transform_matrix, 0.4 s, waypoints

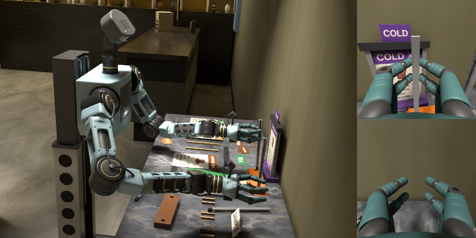R 649 -325 161, 100 -2 -3, -2 -100 1, 33, tips 18 -25 130, 19 25 131, -19 25 131, -19 -25 131. L 676 83 201, 99 -14 4, -14 -99 -2, 6, tips 18 10 130, 19 -12 130, -19 -12 131, -19 10 130. Base. Camera 445 -1426 782, -7 94 -34, 99 10 5
right matrix: 0.028 -0.019 0.999 0.649 0.009 -1.000 -0.019 -0.325 1.000 0.009 -0.028 0.161; gripper: 0.033; thumb: 0.018 -0.025 0.130; index: 0.019 0.025 0.131; middle: -0.019 0.025 0.131; ring: -0.019 -0.025 0.131
left matrix: -0.046 -0.137 0.989 0.676 -0.018 -0.990 -0.138 0.083 0.999 -0.024 0.043 0.201; gripper: 0.006; thumb: 0.018 0.010 0.130; index: 0.019 -0.012 0.130; middle: -0.019 -0.012 0.131; ring: -0.019 0.010 0.130
base: 0.000 0.000 0.000

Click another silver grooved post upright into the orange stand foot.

right matrix: 0.024 -0.018 1.000 0.649 0.008 -1.000 -0.018 -0.325 1.000 0.008 -0.024 0.162; thumb: 0.018 -0.025 0.131; ring: -0.019 -0.024 0.131
left matrix: 0.000 -0.035 0.999 0.679 -0.001 -0.999 -0.035 0.090 1.000 -0.001 0.000 0.201; gripper: 0.000; thumb: 0.018 -0.020 0.111; index: 0.019 0.034 0.089; middle: -0.019 0.035 0.086; ring: -0.019 -0.034 0.089
